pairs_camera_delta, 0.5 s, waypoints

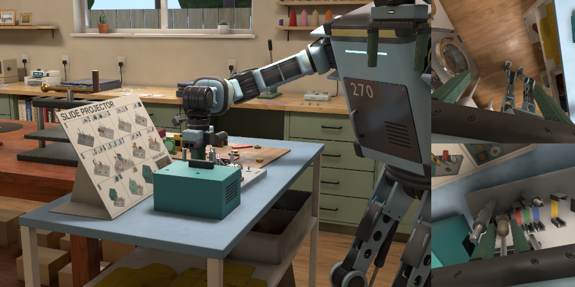R -51 73 1601, 0 98 21, 44 -19 88, 26. L 382 -171 1157, 0 98 22, -56 -18 81, 110. Base. Camera 1282, 0 -98 -22

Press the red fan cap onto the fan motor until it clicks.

R: position x=+2 y=-34 z=-1 rotation rx=-0.1 ry=+0.0 rz=+0.0
